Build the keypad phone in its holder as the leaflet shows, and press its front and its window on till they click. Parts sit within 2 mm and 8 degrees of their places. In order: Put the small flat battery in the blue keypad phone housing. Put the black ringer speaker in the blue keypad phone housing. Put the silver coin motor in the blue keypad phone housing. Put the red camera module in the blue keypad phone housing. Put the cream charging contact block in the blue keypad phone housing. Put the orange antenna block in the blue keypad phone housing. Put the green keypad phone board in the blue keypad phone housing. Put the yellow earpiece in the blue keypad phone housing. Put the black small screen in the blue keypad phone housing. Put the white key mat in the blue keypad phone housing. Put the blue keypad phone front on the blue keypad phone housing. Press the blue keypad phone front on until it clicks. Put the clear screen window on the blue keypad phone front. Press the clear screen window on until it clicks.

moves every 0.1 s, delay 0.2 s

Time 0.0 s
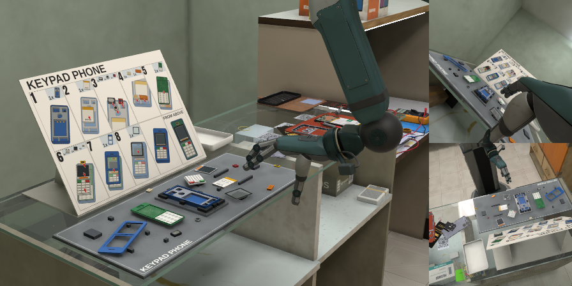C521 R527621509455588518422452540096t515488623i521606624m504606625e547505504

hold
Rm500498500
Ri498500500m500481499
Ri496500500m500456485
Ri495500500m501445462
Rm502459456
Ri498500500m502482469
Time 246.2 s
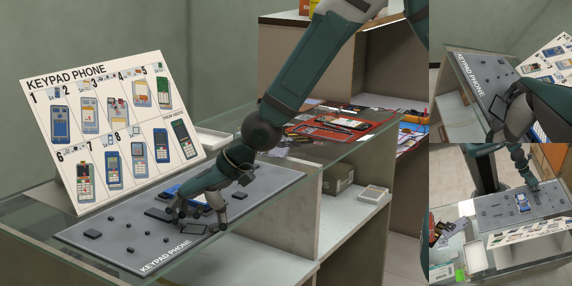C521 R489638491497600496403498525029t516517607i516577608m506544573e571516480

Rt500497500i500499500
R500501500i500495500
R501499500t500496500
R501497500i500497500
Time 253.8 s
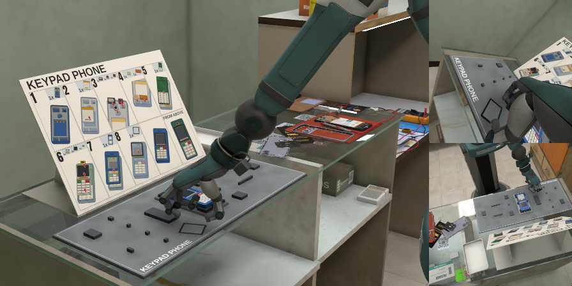C521 R487634492499600498402499522030t516516607i516578607m506544574e574515479

hold
R500500499500499500500
hold
R500501499500499499500
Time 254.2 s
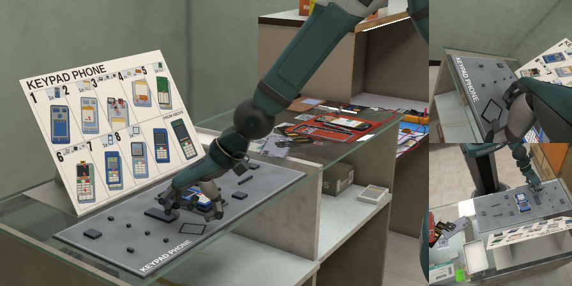C521 R487634492500600499402500521030t516516607i516578607m506544574e573515479

R500503500
R500507500
R500510500
R501511500
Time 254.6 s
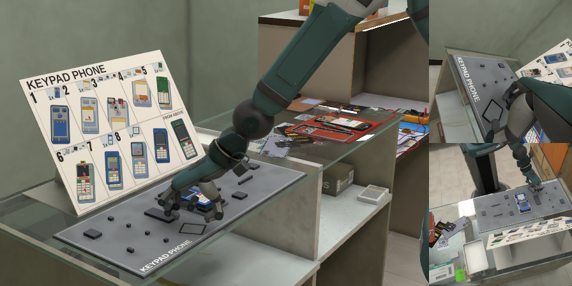C521 R487634492501600499402501519030t516516607i516578607m506544574e573515479

R501509500
R500506500
hold
hold
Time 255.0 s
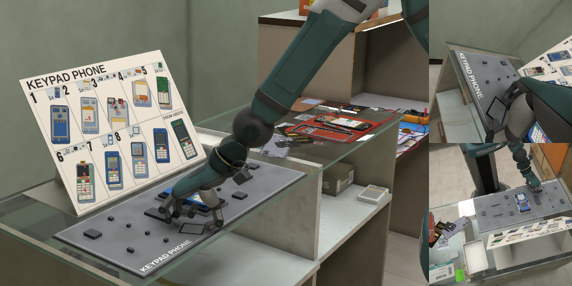C521 R487638492501600499402501519030t516516607i516578607m506544574e570517480

hold
R500501500500500499500
R500502500500500497500
hold
hold
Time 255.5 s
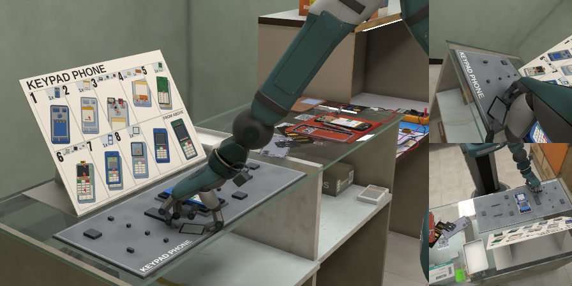C521 R487639492501600499402501519030t516515607i516578607m506544574e570517480

Ri499501501
hold
Ri499501502
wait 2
R501502500500500500500
hold
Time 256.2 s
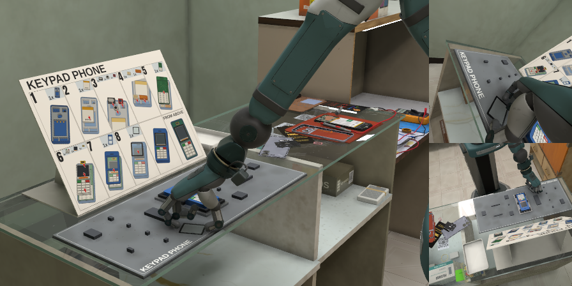C521 R487638491503600499402503519030t516515607i516578607m506544574e570517480

R501503500500500500500
hold
hold
Rt500504499i500496501
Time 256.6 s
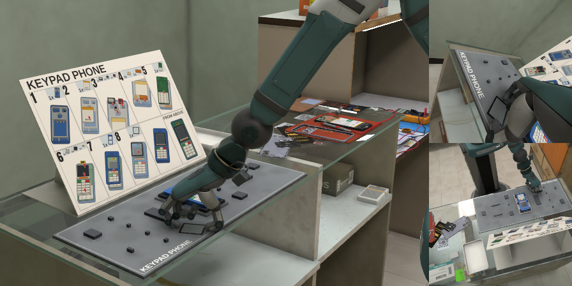C521 R487638491501600499402502519030t516515607i516578607m506544574e570517480

Rt500505499i500495500
Ri501495500
Rt501504500i501495500
Rt500499500i500499500
Rt500502500i500497500m500500498
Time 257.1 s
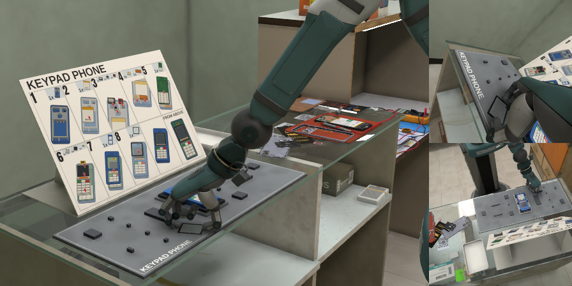C521 R487639492501600499402502519026t516519606i516576607m506544574e570517480

R501503500t500503499i500495499m500500497
Rm500500497
Rm500500497
Rm500500497
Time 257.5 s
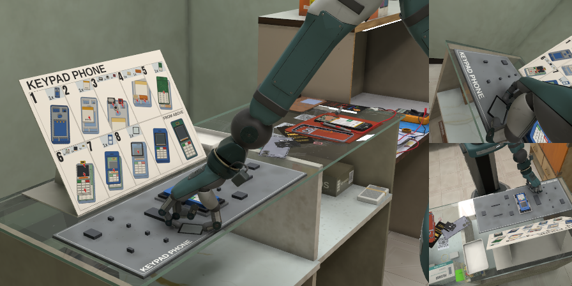C521 R487639491502600499402502519026t516519607i516576607m506544573e570517480

Rm500500497
Rm500500497
hold
Rm500500497
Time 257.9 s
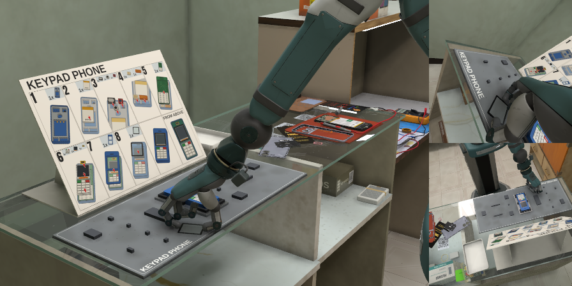C521 R487639492502600499402502519026t516519606i516576607m506544568e570517480

hold
Rm500500497
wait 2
R501502500500500500500m500501499
R502502500500500501500
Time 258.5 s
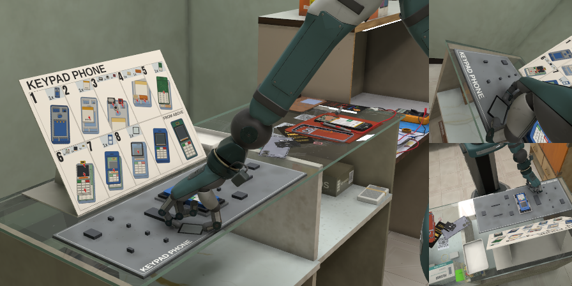C521 R487639492502600499402502519026t516519606i516576607m506544564e570517480

R502502500501500502500
R501502500
hold
hold
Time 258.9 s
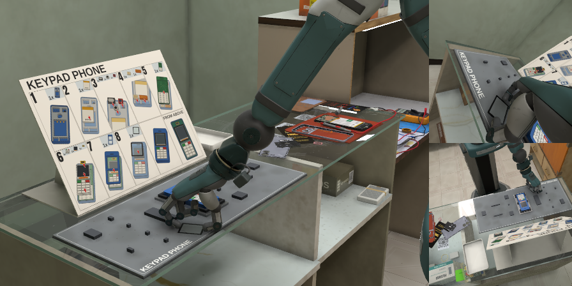C521 R487639491499600500402499519026t516519606i516576607m506545563e570517480

R501502500500500500500
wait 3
R501501500
R501500500
R500499500
R500498500
R500497500
R500496500
R500496500
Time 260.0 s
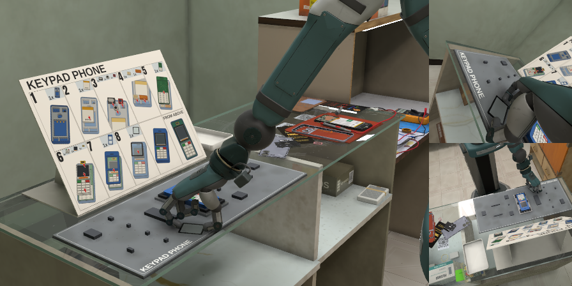C521 R487638491499600500402499519026t516519606i516576607m506545563e570517480

R500496500
R500496500
hold
hold
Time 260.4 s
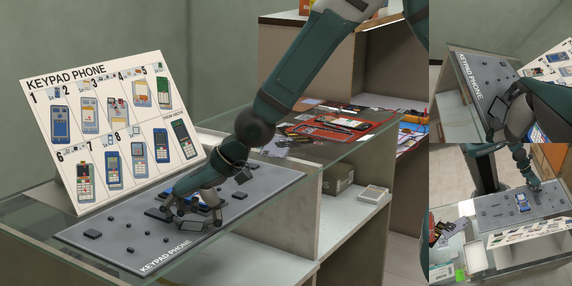C521 R487637491499600500402499519026t516519606i516576607m506545563e571516479

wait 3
R500499501
R500497501
R500494500
R500493500
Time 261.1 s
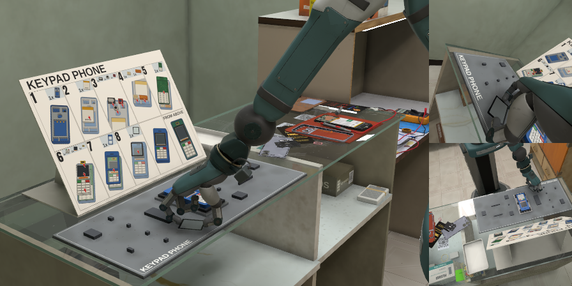C521 R487636491499600500402499519026t516519606i516576607m506545563e572516479

R500492501
R499491504499501500500
R498490511498505500500
R498490520497508501500
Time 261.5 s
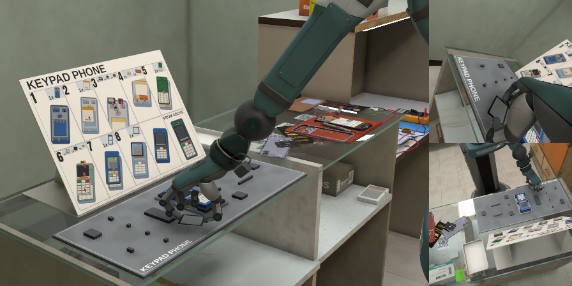C521 R487634492499600500402499519026t516519606i516576607m506545563e574515479

R496492531496512502500
R495494540495516503500
R494497545494517503500
R494499546494517503500
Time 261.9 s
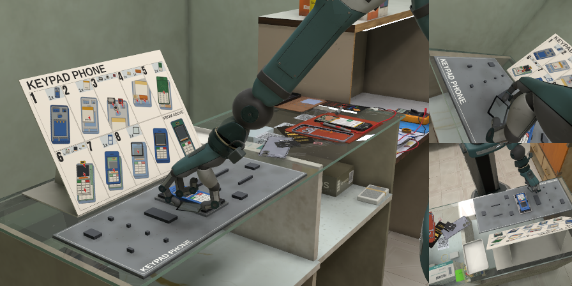C521 R486629499498600496405499530026t516519606i516576607m506545563e575514481

R495502543495516503500
R496504538496514503500
R498504528497510503500
R499504517498506502500
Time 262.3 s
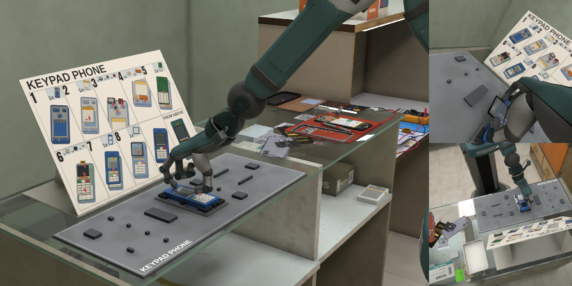C521 R483629516492599488415499552026t516519606i516576607m506545563e573517488

R500502509
hold
hold
R501500500500500500500
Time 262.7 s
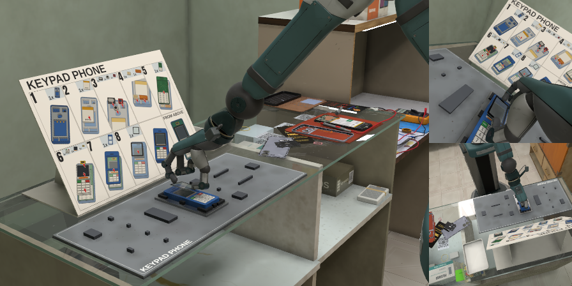C521 R482630524488598486421499561026t516519606i516576607m506545563e571519491

hold
R500500500
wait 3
R500501500
R500502500
R499505500
R499507500
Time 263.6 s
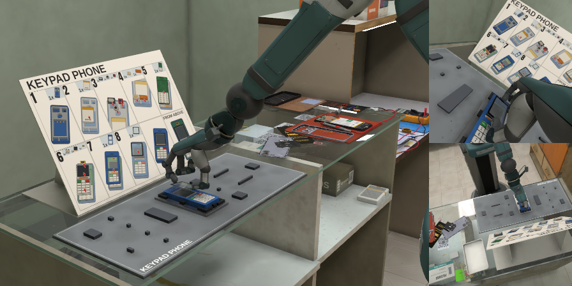C521 R482631525488598486421498561026t516519606i516576607m506545563e571519491

R500507500
R500505500
R500503500
Rt500504499i500496499
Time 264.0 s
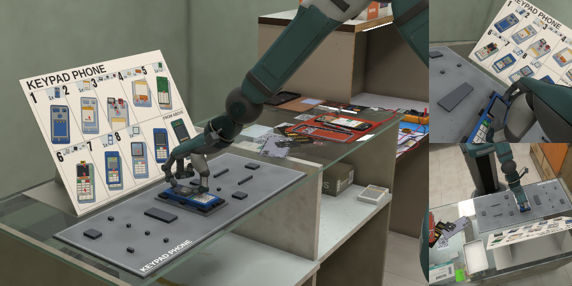C521 R482633525488598486421498561026t516519606i516576607m506545563e570520492

Rt500505499i500498500
Rt501505499i500498500
R499500501
hold
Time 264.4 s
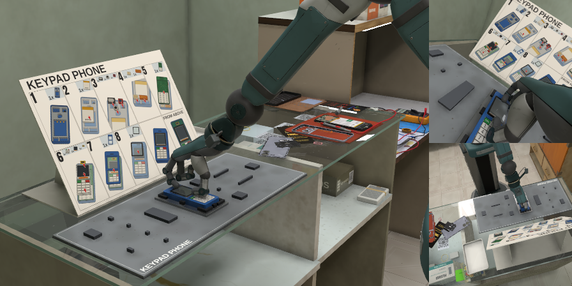C521 R482634524488598486421499561023t516520606i517571606m506545563e570520492

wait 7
R500500500
hold
R499500501t500506499i500498500
hold
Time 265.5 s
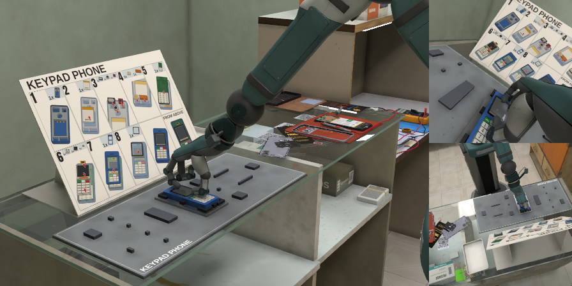C521 R482634524488598486421499561021t516521606i517569606m506545563e570520492

hold
Rt501503499i500501500m500500501
R497500502t500498501i499506502m500499505
Rt499494501i498510502m500498508
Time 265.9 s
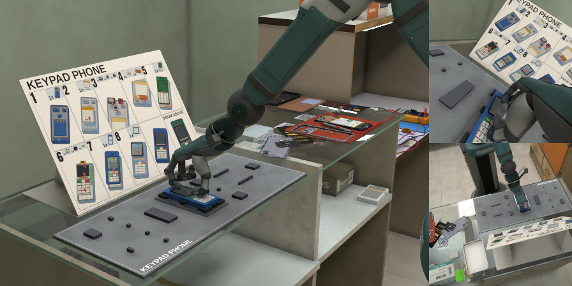C521 R482634524488598486421499561019t516522606i517568606m506545563e570520492

Rt499493501i499510502m500500506
Rt498494501i499507501m500500506
Rt499495501i500503500m500500504
Rm500500503
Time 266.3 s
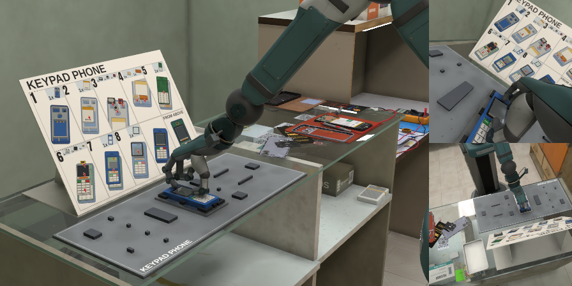C521 R482633525488598486421498561025t516519607i516575608m506543569e570520492

Rt499497500
Rt500498500i500499500
hold
R501499499
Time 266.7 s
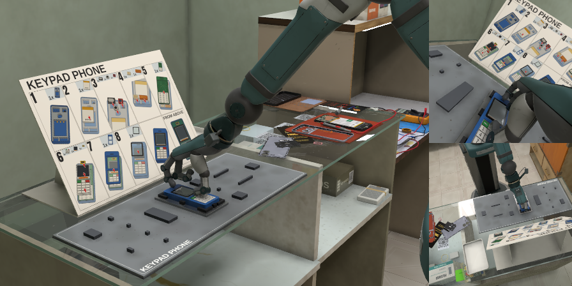C521 R482633525488598486421498561032t515514608i516579608m506544574e570520492

R501496499
R501492500t501500500
R501488501t501501500
R500488501t501502500
R500490501500500499500t500501500
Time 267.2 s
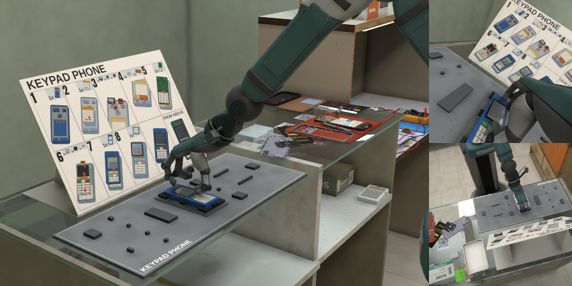C521 R482631525488598486421499561033t515513608i516579608m506544574e571519492

R500494501
R500497502499500499500
hold
hold
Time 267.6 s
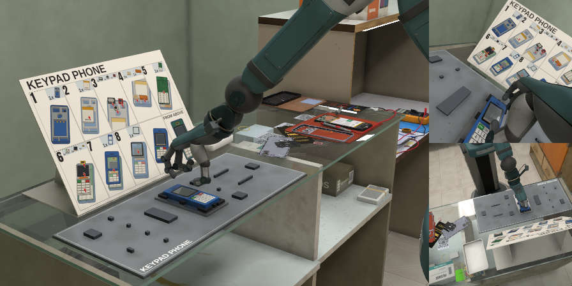C521 R482628525489598486421499561031t516515608i516579608m506544574e573518491

R500500500500500500500
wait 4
Rt501507499i501492499
Rt500503500i500499500
Rt500500499i500499499
Rt500504499i500495500
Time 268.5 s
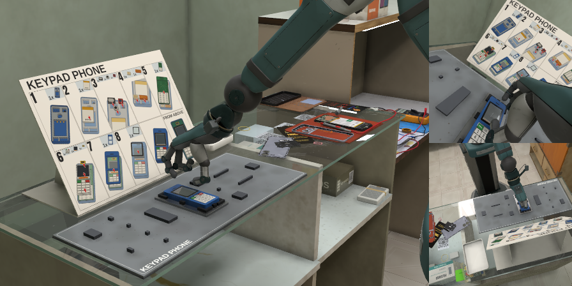C521 R482628525489598486421500561029t516516608i516577608m506544574e573518491

Rt501506499i501495500
Rt501504500i501495500
Rt500502500i500497500
Rt500501500
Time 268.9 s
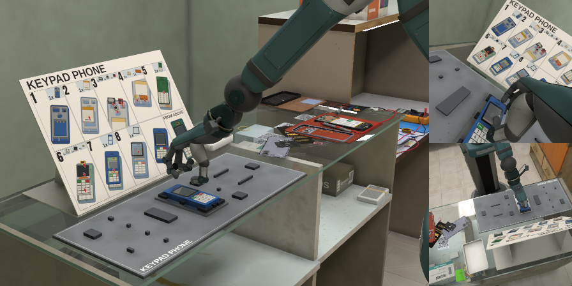C521 R482628525489598486421500561022t516521607i517571608m506544574e573518491

hold
Rt500500499i500498499
R500501500i500500499
R500504500t500501499i500499499
R500507500t500503499i500497499m500500498
R500510500t501504500i501496499m500500497
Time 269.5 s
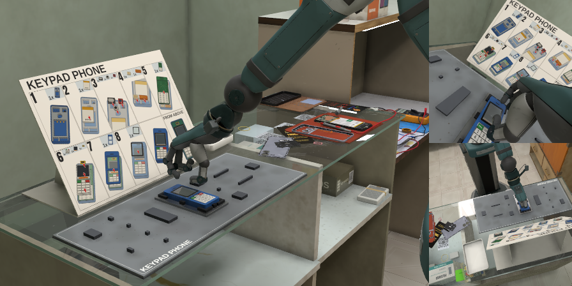C521 R482628525489598486421500561018t517523606i517568607m506544574e573518491

R500511500t500500501i500501501m500499500
R500510500t500499501m500500502
R500508500
R501507500
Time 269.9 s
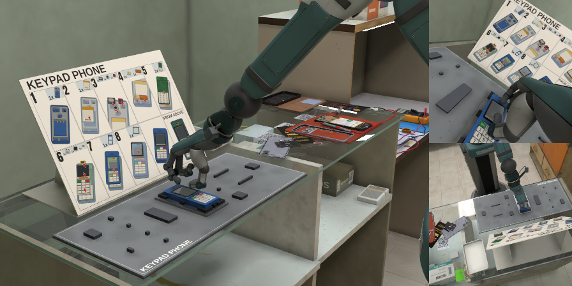C521 R482631525489598486421500561013t517526606i518566607m506543572e571519492

R500507500
R500508500
R500511500
R500514500t500500501
